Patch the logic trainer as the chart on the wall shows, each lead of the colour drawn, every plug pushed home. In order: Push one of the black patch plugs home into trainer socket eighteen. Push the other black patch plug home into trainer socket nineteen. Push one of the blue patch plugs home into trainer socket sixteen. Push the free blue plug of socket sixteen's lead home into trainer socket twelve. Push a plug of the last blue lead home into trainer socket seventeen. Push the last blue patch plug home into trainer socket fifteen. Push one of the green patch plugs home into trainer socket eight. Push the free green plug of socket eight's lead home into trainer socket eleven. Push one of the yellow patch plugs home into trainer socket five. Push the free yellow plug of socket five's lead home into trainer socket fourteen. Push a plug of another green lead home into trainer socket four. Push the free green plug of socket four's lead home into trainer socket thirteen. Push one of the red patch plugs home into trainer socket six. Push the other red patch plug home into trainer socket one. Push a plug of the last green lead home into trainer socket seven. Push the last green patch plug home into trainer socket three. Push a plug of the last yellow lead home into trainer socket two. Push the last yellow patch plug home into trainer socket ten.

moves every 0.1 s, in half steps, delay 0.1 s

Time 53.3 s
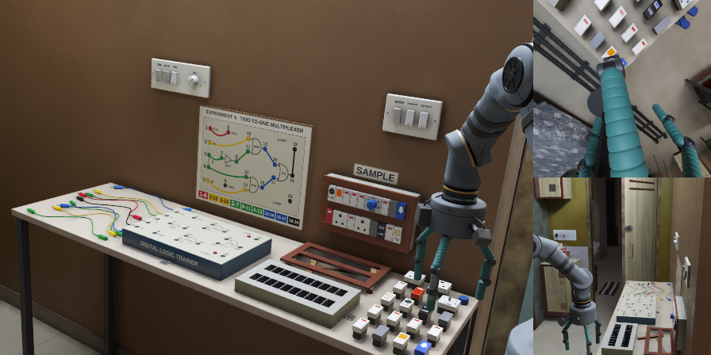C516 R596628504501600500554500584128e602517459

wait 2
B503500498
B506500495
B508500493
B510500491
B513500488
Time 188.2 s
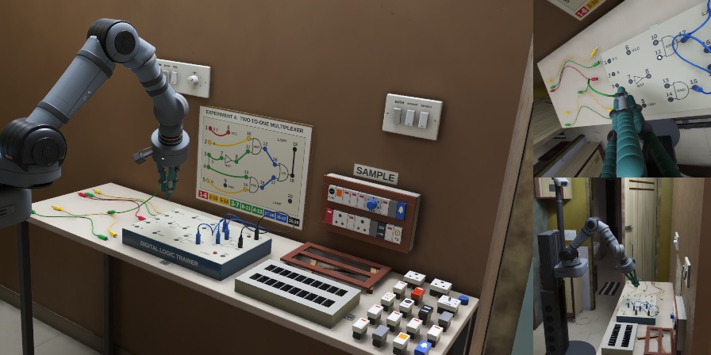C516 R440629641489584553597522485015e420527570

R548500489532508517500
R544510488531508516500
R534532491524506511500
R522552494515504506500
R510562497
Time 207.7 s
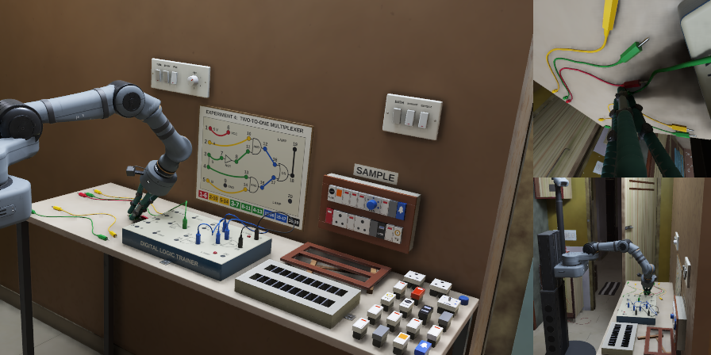C516 R404666683450583525574556462015e408566636

hold
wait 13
R500490500
R500478500
R504466498495500496500
R509456494490500490500
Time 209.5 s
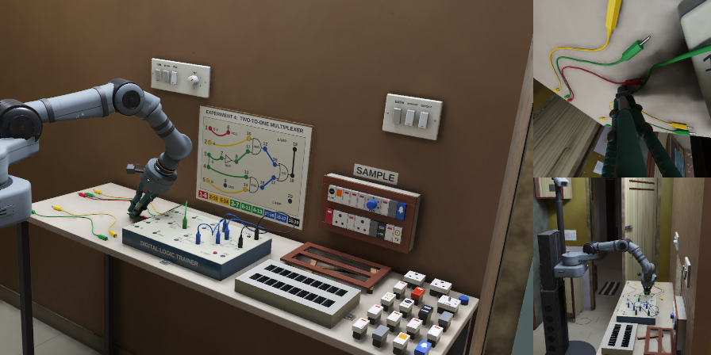C516 R404664683450583525574556463015e407564635

R514450491486500482500
R521452486481502476500
R529454482478502473500
R536458479476502472500
R541464476476502472500
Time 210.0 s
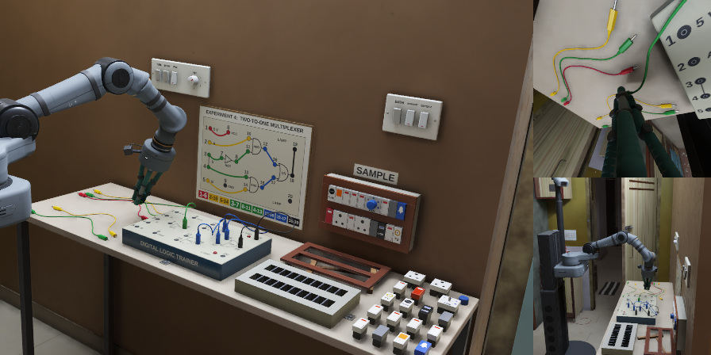C516 R409651680466593513582536455015e399550636

R542466474476500472500
R547470470476502472500
R551474468476502472500
R555478466477502470500
R556482465477502470500
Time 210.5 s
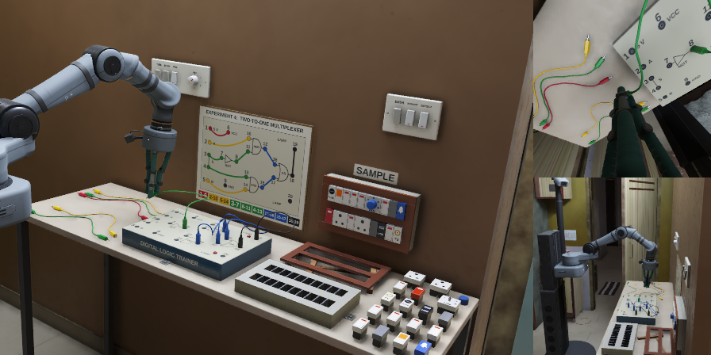C516 R422642672492599493586503449015e393544637

R556484465477502470500
R559484464474502471500
R560484463474502471500
R560486463477502470500
R559484462477502470500
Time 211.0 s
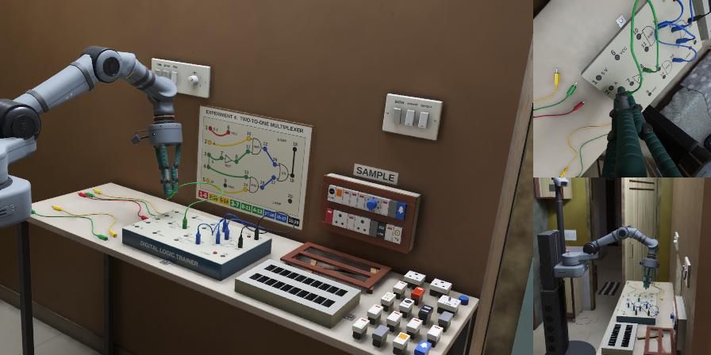C516 R439636661520593469580466451015e391546641

R559482462477502470500e495528514
R560482463477502470500
R558484463476502469500
R555492464476500472500
R551502468479500474500
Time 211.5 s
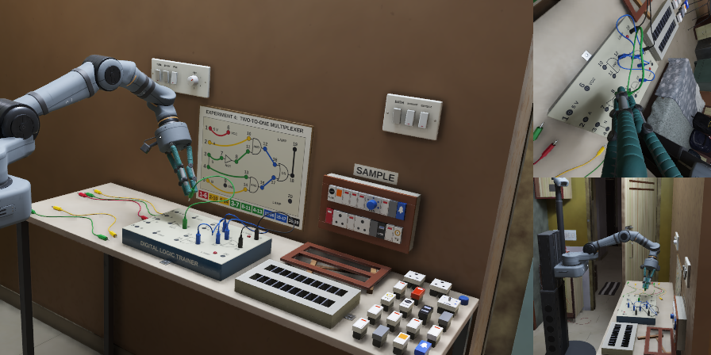C516 R455631651543576451566436460015e392554644

R538524476484502481500
R525548484490502487500
R513560492
R504560498500498497500
R498546499
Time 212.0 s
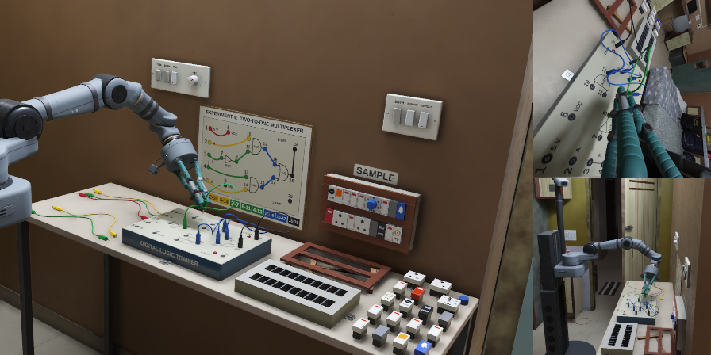C516 R463642646551563442556424467015e395567647

R497528500
R499514502
R500504500
hold
hold
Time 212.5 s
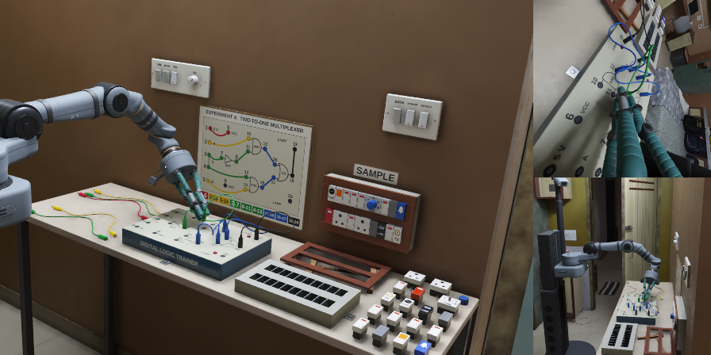C516 R463647646552564443556424467015e395569647

hold
hold
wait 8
R500506500501502498500
R503512500502504497500
R503514500
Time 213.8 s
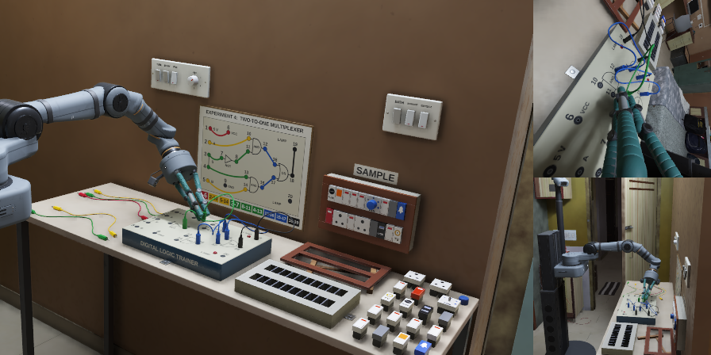C516 R463648646552564443555424466015e395570648

R500512500501502498500
R500512500
R500512500
R500514500
hold
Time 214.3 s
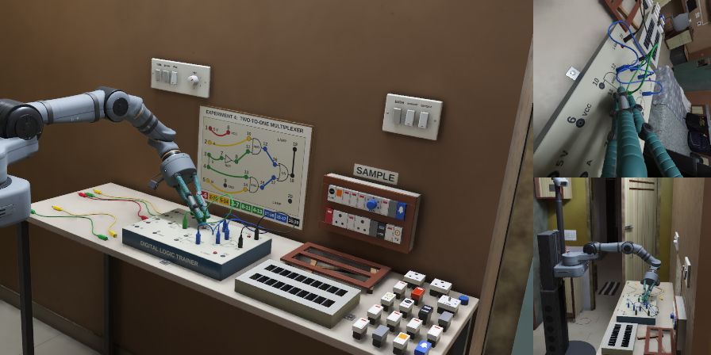C516 R463650646553563442553423465015e395573648

hold
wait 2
R498506499
R498502499
R498498499502502501500
R498496499504504498500
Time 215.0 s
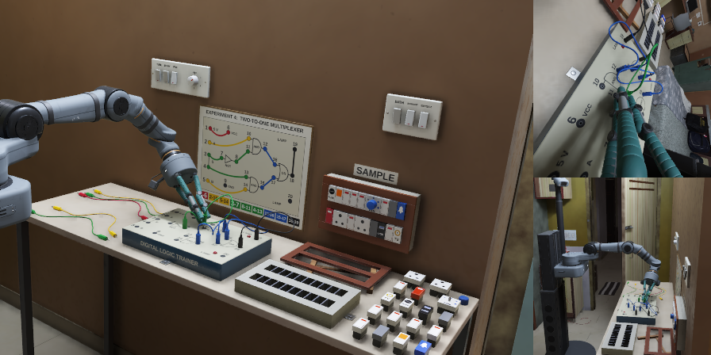C516 R463649646552563443554424464015e395572648

R500498500504506495500
R500502500504504495500
R502506501
R500506500
R500508500500500500500
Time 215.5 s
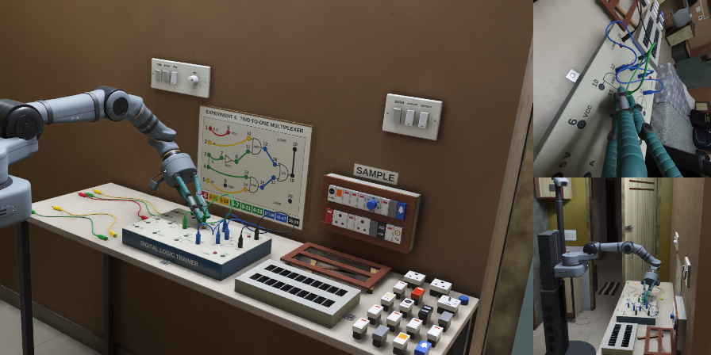C516 R463650646552563443550423461014e395572648

R500512500
hold
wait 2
R500508500
R500502500
R503500500503502502500
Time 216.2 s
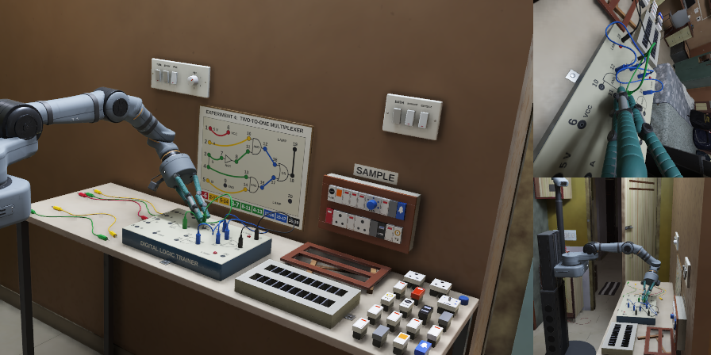C516 R463650646553562442549422461015e395573648

R503496500
R503498500
R501502498
R501506498
R502508501
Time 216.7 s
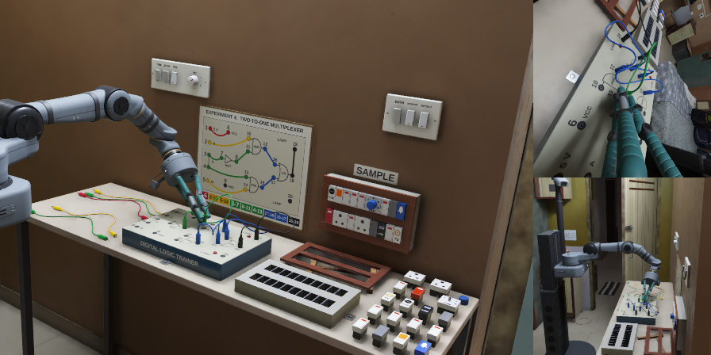C516 R463649646552564443550423460014e396572648

R502508501
R500508500
hold
hold
R498504499502502501500
hold
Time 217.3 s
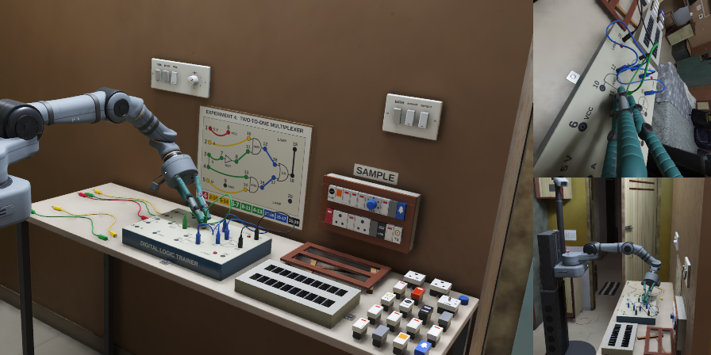C516 R464650646552563443549423460015e396573648

hold
R500504500503500502500
R500506500504500505500
R500506500508500509500
R499506502513500512500
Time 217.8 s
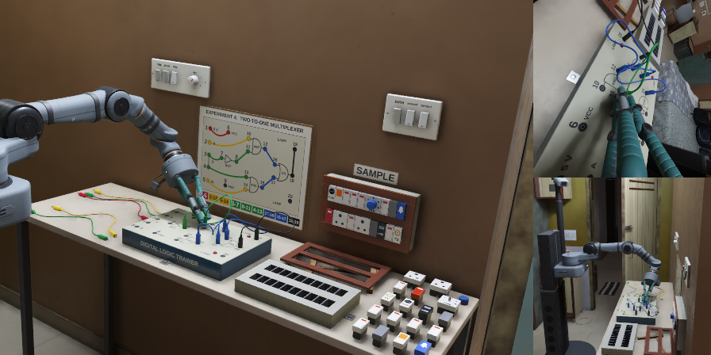C516 R464651646550566444551425458015e397571647

R497508500520500517500
R497510500522500521500
R499508502522500521500
R499508502520500520500
R499510502515500514500
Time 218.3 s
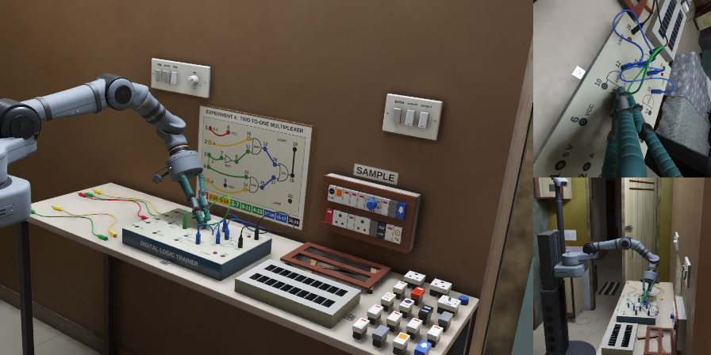C516 R464651646539581457561442446015e401560640

R499510502508500509500
R499512502505500506500
hold
R499508502
R499504502500500503510
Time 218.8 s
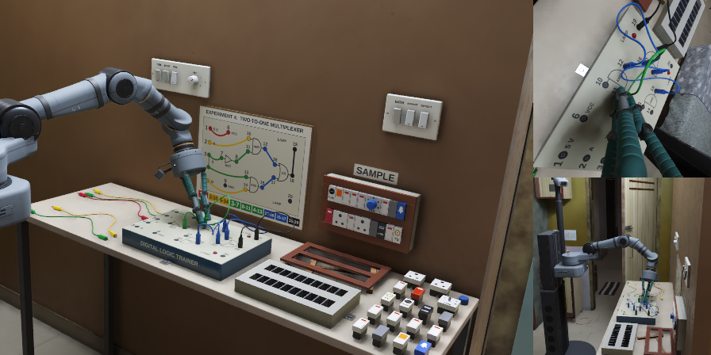C516 R464651646535586462564448443015e402558638

R499500502504500505506
R499500502508500509500
R501496498516500515500
R502494497523500520500
R505490496524502521500
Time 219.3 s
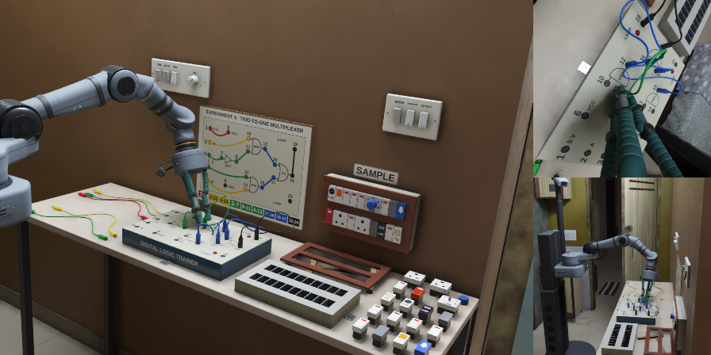C516 R463651646527591469568459439021e406553634

R505486494523506520500e530476460
R505486494523510520500e530484460
R505486494524510518500
R505488494521508516500
R504490495515506514500
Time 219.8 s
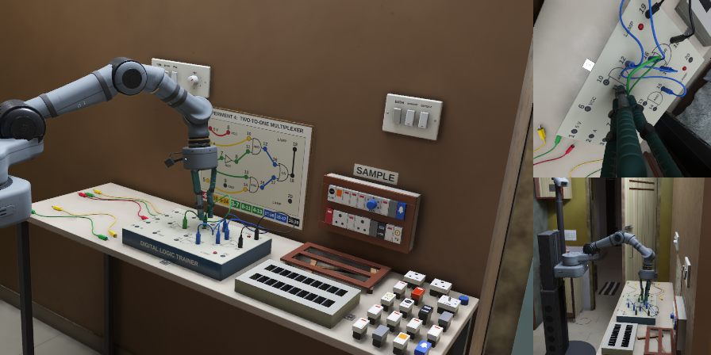C516 R464647644509599489568485428021e413548623

R501494498508504509500
hold
hold
R498500499500500500479
R501502498
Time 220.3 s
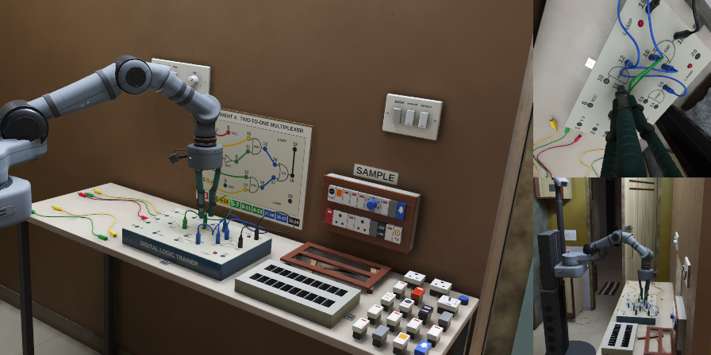C516 R465646644504600494567493426021e415548621

hold
hold
hold
hold
hold
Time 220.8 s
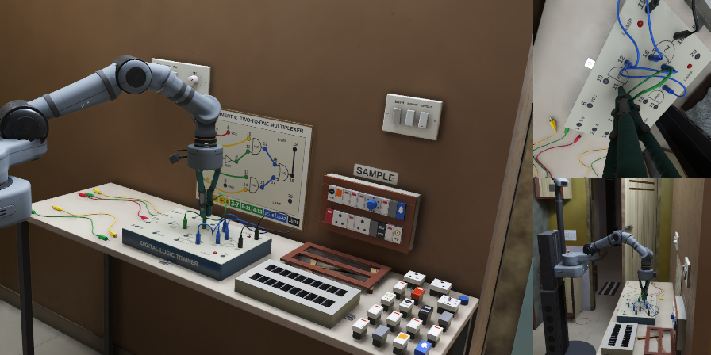C516 R465646644504600494567493426006e416548621

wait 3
R500502500
hold
R500504500
R500510500
R500518500
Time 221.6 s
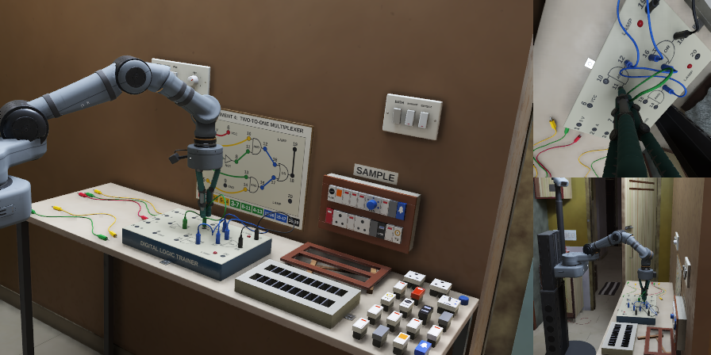C516 R465646644504600494567493426005e416548621

R500526500
R500532500
R500538500
R498538499
R498544499
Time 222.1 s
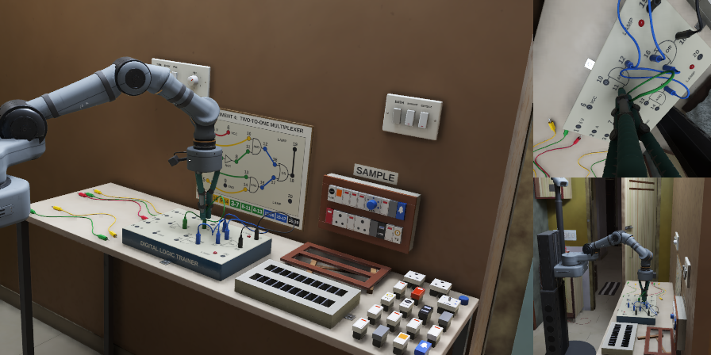C516 R465648644506600495567492426005e416549622

R500552500
R500554500
hold
hold
R500556500
R500558500
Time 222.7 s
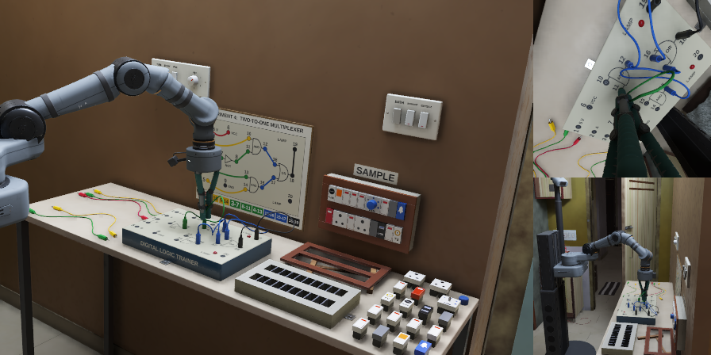C516 R465648644506600495567492426005e416549622

R500560500
R500564500
hold
R508510506499500502500
hold
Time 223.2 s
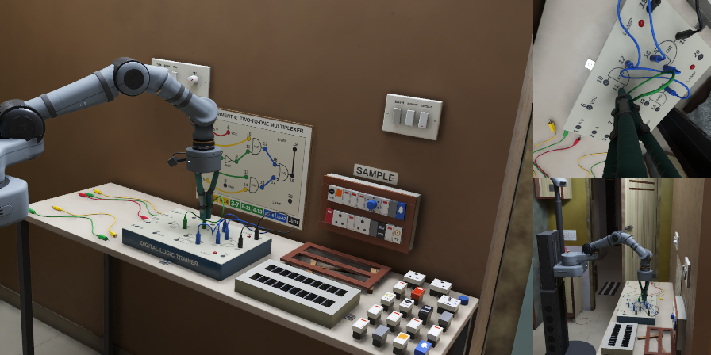C516 R465648644505600494567492426006e416549622

hold
hold
hold
R506510505501500498516
hold
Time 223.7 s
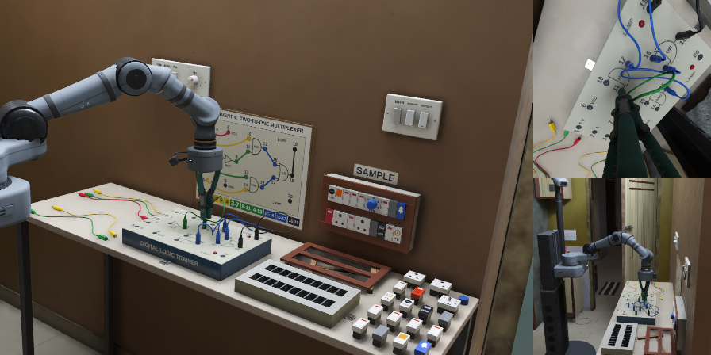C516 R465648644505600494567492426008e416549622

hold
hold
hold
hold
hold
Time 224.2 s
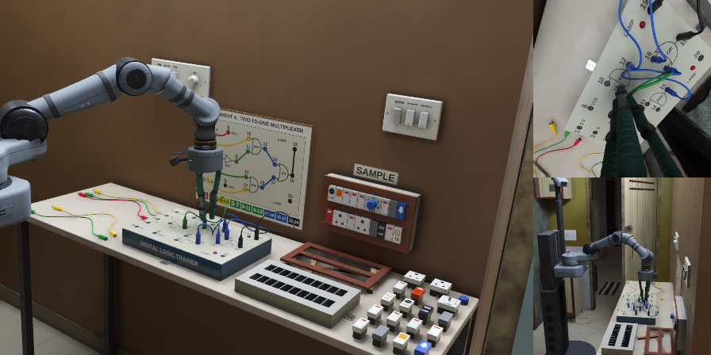C516 R465648644505600494567492426021e416549622

R503508502
R503506502
R501500506
R497488508
R496472509500500500503
R494456508
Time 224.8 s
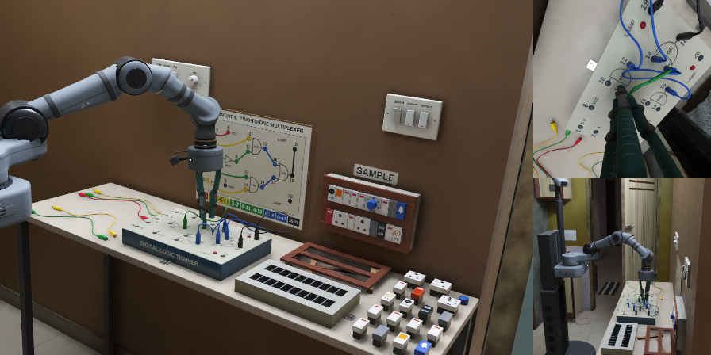C516 R465647645506600495567492426022e415548622

R495436504500498500500
R490422500497496500500
R470426503491486498500
R447444508484478498500
R433472510480472497500
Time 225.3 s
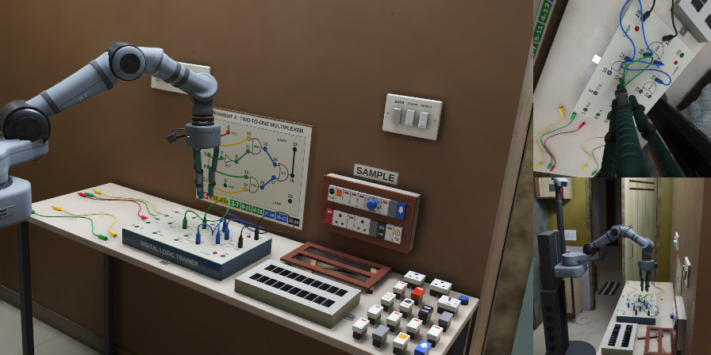C516 R460628646507599491572489431025e407536622

R430498510478468496500
R428514509478468496500
R427520508480470497500
R428522509480470497500
R427524511477468498500
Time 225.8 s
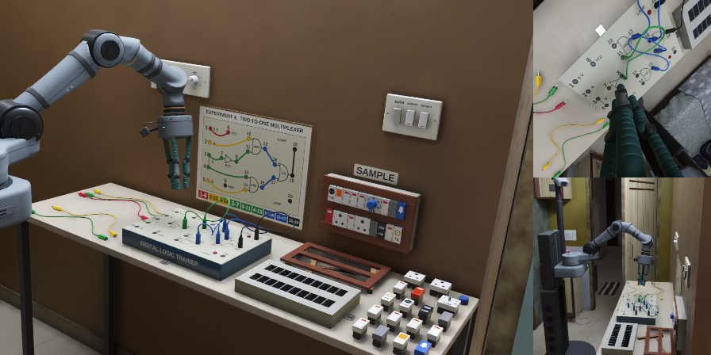C516 R443628649515596477586476455025e394533628

R424528511477468498500
R423530510480468497500
R421532509480470497500
R420536510480470497500
R419540512480470497500
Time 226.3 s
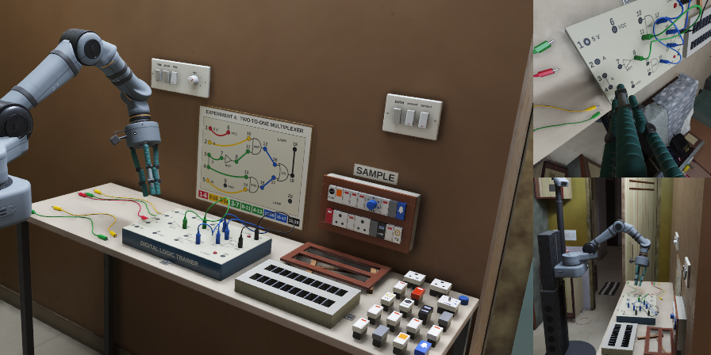C516 R420637652528589463594467492025e374536640

R419544512480468497500
R417548511480468497500e423544540
R419552512480470497500e424552541
R432552511482474497500
R451550508485478496500
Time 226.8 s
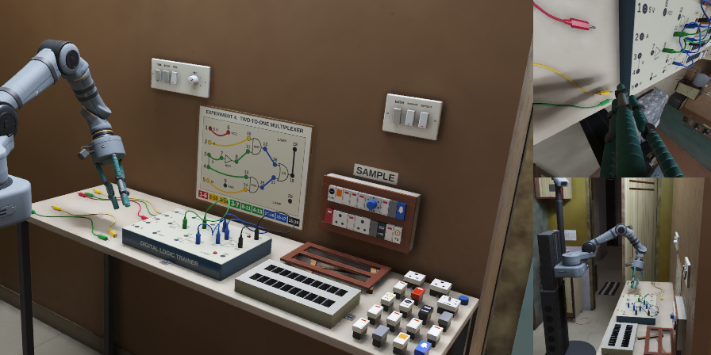C516 R398650656542580457590466526025e355548652

R468538506490484500500
R478526503494490501500
hold
R497504500
hold
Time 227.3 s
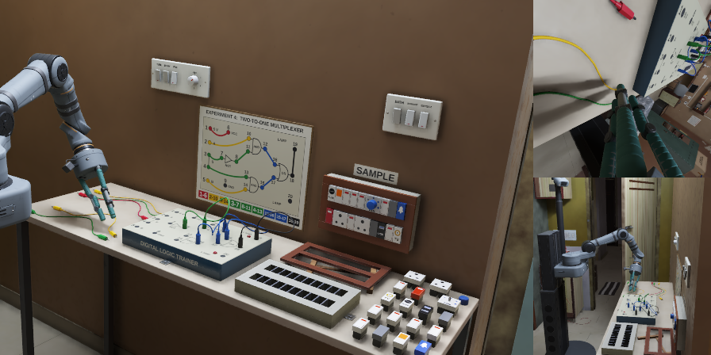C516 R392657657548576456587467538025e350554655

R500500500500500500500
hold
hold
R504504495500502500500
R510508487500506500500
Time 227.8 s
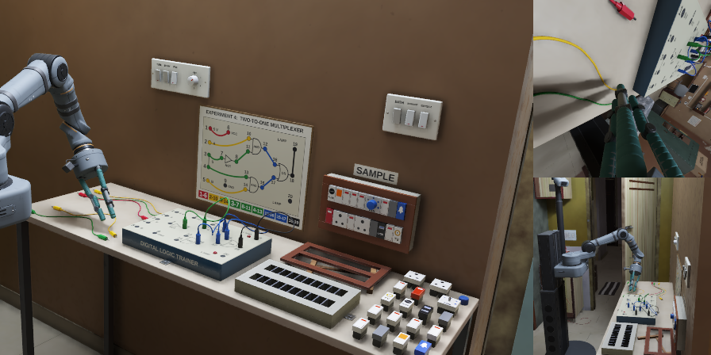C516 R392657657548576456587467538025e350554655

R518514476500512500500
R524518468500516500500
R523522470500516500500
R517522478502512501500
R510522487
